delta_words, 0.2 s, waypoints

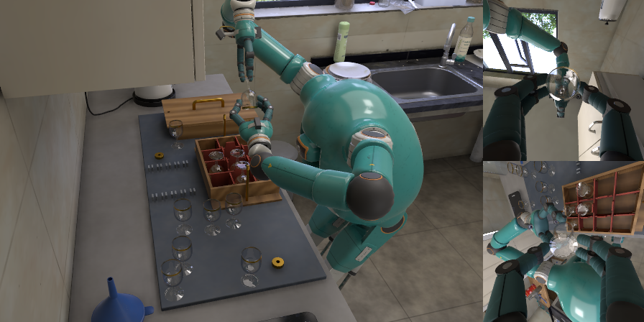R 28 491 1147, 9 84 -53, -14 54 83, 40, tips 0 -30 146, 12 28 147, -12 26 147. L 34 558 1099, -15 -26 95, -99 -1 -16, 39, tips 0 28 145, 12 -28 146, -12 -29 147. Base. Camera 828, 1 57 82, 100 -2 0

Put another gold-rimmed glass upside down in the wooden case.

R right 0 tipaway 0 close 16t500506499i500497499m500499500 L up 1 close 15t500490497i500507498m500509498 B501500500
